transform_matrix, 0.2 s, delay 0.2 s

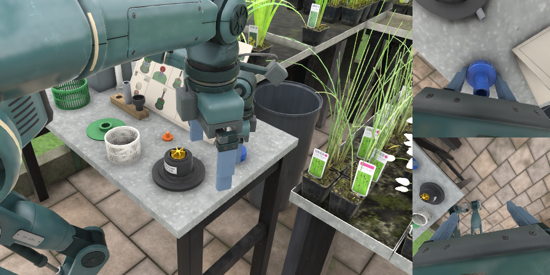R 397 -273 1077, 0 0 -100, 0 -100 0, 110. L 599 48 798, -1 0 -100, 34 94 0, 59. Base. Camera 249 -663 1409, 28 76 -58, 94 -33 2
right matrix: 1.000 0.000 0.000 0.397 0.000 -1.000 0.000 -0.273 0.000 0.000 -1.000 1.077; gripper: 0.110
left matrix: -0.942 0.336 -0.006 0.599 0.336 0.942 0.002 0.048 0.007 0.000 -1.000 0.798; gripper: 0.059
base: 0.000 0.000 0.000

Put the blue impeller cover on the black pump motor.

left matrix: -0.987 0.159 -0.001 0.551 0.159 0.987 0.002 0.041 0.001 0.002 -1.000 0.862; gripper: 0.056
